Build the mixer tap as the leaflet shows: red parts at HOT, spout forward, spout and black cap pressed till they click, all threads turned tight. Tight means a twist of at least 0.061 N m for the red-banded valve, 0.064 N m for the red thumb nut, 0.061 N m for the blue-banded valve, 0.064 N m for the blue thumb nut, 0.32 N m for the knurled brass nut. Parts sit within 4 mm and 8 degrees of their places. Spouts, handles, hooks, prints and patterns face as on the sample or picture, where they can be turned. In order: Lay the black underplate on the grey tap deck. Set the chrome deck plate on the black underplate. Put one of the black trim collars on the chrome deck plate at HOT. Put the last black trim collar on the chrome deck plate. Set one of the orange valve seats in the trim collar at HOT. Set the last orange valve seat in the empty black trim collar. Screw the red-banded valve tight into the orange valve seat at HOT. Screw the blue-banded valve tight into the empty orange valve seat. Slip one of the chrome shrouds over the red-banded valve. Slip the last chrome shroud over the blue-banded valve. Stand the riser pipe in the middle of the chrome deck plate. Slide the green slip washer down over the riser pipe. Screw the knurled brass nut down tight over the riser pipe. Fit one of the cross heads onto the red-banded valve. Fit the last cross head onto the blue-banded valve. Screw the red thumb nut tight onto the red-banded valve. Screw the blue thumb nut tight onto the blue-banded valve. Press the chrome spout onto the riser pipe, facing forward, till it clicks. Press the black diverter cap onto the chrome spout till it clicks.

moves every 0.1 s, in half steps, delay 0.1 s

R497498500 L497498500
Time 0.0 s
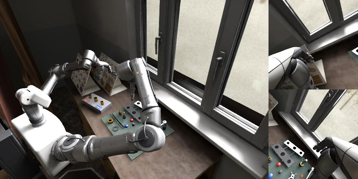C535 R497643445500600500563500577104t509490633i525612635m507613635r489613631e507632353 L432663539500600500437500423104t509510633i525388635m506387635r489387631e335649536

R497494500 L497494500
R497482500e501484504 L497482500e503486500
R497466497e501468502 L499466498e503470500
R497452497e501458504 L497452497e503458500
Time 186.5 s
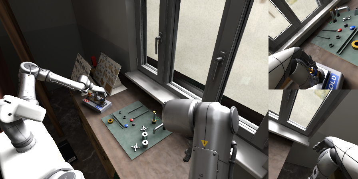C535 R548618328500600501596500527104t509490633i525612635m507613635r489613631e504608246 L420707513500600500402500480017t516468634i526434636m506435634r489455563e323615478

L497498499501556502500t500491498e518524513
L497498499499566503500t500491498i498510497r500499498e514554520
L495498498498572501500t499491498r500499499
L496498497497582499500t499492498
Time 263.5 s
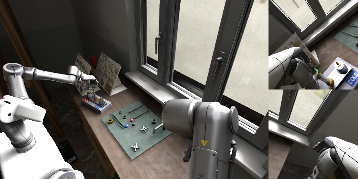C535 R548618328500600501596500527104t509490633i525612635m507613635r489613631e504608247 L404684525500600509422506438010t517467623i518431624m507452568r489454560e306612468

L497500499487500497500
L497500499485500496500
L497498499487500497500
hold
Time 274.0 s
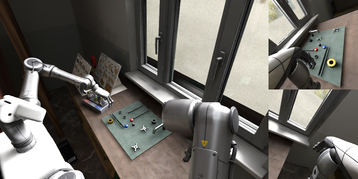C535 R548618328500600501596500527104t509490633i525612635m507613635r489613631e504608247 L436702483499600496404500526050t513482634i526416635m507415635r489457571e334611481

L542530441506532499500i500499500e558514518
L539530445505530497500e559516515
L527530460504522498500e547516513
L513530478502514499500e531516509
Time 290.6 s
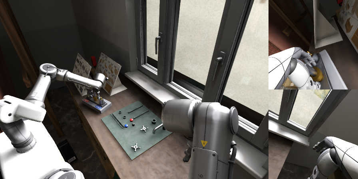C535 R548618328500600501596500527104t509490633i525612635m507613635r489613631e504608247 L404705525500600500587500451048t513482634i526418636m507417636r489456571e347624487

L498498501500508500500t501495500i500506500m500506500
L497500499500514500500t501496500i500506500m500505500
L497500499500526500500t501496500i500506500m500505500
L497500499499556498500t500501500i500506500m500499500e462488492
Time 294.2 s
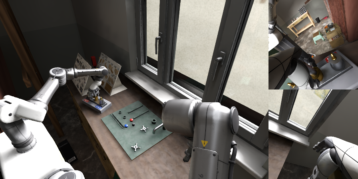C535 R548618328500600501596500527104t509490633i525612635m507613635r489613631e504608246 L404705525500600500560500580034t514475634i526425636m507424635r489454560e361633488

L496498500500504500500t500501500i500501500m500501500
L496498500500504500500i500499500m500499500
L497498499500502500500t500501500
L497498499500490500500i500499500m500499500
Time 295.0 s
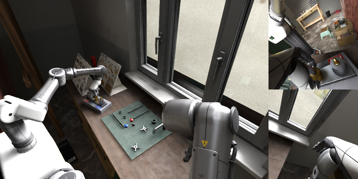C535 R548618328500600501596500527104t509490633i525612635m507613635r489613631e504608247 L404706525499600500518500598049t513482634i526417636m507417636r489455563e358633489

L499496498499396498500t500501500i499498500r500502508
L497496499499394498500r500501506e424484491
L497498499501396497500t500499500r500500504
L498498496501396497500e407470479
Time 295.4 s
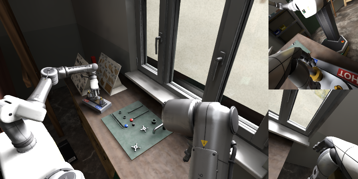C535 R547617328500600501596500527104t509490633i525612635m507613635r489613631e504608246 L404706525499600501451499587050t513482634i525417636m507416636r489457570e342630487

L498496496499396498500r500500501
L499496498499396498500
L499498498501396497500e421458463
L499498498503406496500
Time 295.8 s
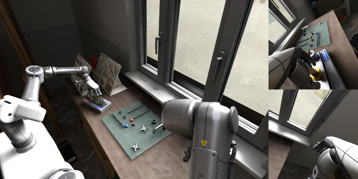C535 R547617328500600501596500527104t509490633i525612635m507613635r489613631e504608247 L404706525498600500404498527049t513482634i525417636m507416636r489457571e323622480

L498496496503422496500
L498498496501434497500e471472479
L499498498501440497500
L501498497502444499500
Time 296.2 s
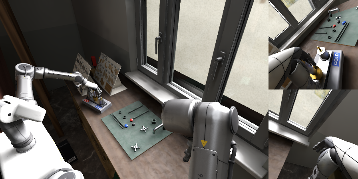C535 R548618328500600501596500527104t509490633i525612635m507613635r489613631e504608247 L403706526499600499403499474049t513482634i525417636m507416636r489457571e316616475

L502498495502446499500
L504498494501446497500e479518495
L502498495501440497500
L499500498502426499500
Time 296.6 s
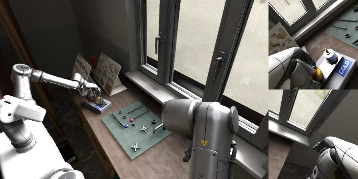C535 R547618328500600501596500527104t509490633i525612635m507613635r489613631e504608247 L404706525499600499423499437049t513482634i525417636m507416636r489457571e312618474

L500498500502414499500
L502498499502406499500
L501498497502400499500e560506530
L501498497500396500500
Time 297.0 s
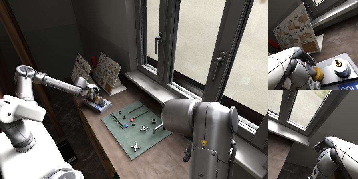C535 R548618328500600501596500527104t509490633i525612635m507613635r489613631e504608247 L404706525501600500481500402049t513482634i525417636m507416636r489457571e318621478

L501498497501396502500
L499498498499396503500
L499498498499396503500e599504529
L499498498499396503500
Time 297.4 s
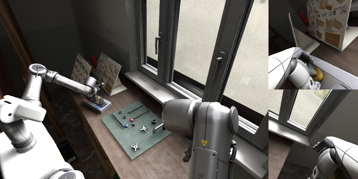C535 R548618328500600501596500527104t509490633i525612635m507613635r489613631e504608247 L404705525502600500556499417049t513482634i525417636m507416636r489457571e336622484

L500498496499404503500
L500498496497440504500
L500498496497478504500
hold
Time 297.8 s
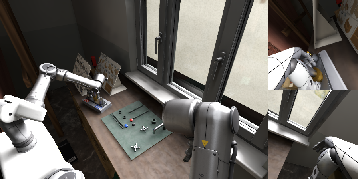C535 R548618328500600501596500527104t509490633i525612635m507613635r489613631e504608246 L404705525500600500588500452049t513482634i525417636m507416636r489457571e347624487

hold
L500498500500502500500t500498500i500503500m500503500
L501500502500504500500t501495500i500506500m500506500
L500500500500506500500t501495500
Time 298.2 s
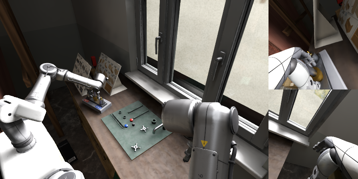C535 R548618328500600501596500527104t509490633i525612635m507613635r489613631e504608246 L405705525500600500587500450042t514479634i525421636m507420636r489457571e348624487

L499498498500508500500t501495500i500506500m500506500
L497498499500514500500t501495500i500506500m500506500
L497498499500526500500t500499500i500506500m500501500e489490496
L497500499499556498500t500497499i500502499m500502499
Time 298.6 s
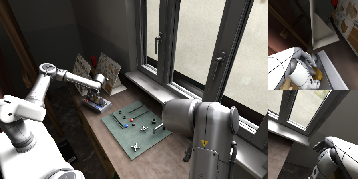C535 R548618328500600501596500527104t509490633i525612635m507613635r489613631e504608246 L405705525500600500577500436037t514477635i525425636m507423636r489457571e346623486

L499500498499586498500t501491498i500503499m500503498r500500498
L496500497500602500500t501487497i500505498m500506497r500500497
L496498497502604499500t501487497m500506498r500500497
L497498499501604497500t501488498i499505499r500500497e411494469
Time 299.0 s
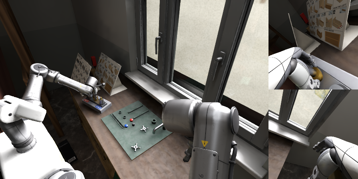C535 R548618328500600501596500527104t509490633i525612635m507613635r489613631e504608246 L405706525499600500522500402035t514476634i526426635m507424635r489457568e329622482

L497498499499604498500t501488498r500500497
L496498500499606498500t501488498r500500497
L496498500499602498500t501488498r500499497
L496498500500590496500e470484479
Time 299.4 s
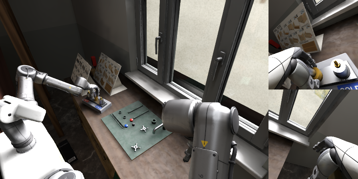C535 R548618328500600501596500527104t509490633i525612635m507613635r489613631e504608247 L405706525498600500447499415035t514476634i525426635m507424635r489456564e314620475

L496498502498576496500t501488498r500499497
L496498502499568498500t501488498
L496498502499562498500t501488498r500499498
L496498504500556500500t501488498m500505499
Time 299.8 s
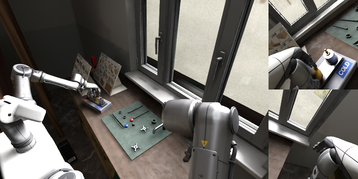C535 R548618328500600501596500527104t509490633i525612635m507613635r489613631e504608247 L404706525499600500409499459035t514476634i526425636m507424635r489455561e313616474

L496498504502554499500t501488498r500499499
L497498504500556500500t501488498r500499499
L498500501498564501500t501489497i499507498
L499498498497572499500t501490497
